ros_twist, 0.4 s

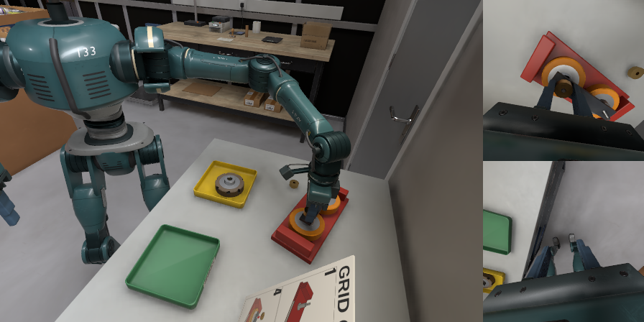R 453 -88 207, 0 -1 -100, 0 -100 1, 51. L 474 567 87, 0 0 -100, -87 49 0, 32. Base. Camera 837 263 583, -76 22 -61, 25 97 4

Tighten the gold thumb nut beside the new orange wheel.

right_twist: {linear: {x: 0.000, y: 0.000, z: 0.000}, angular: {x: 0.00, y: 0.00, z: 0.00}}
right_gripper: {position: 0.051}
left_twist: {linear: {x: 0.000, y: 0.000, z: 0.002}, angular: {x: 0.02, y: 0.01, z: -0.02}}
left_gripper: {position: 0.044}
cmd_vel: {linear: {x: 0.000, y: 0.000}, angular: {z: 0.000}}
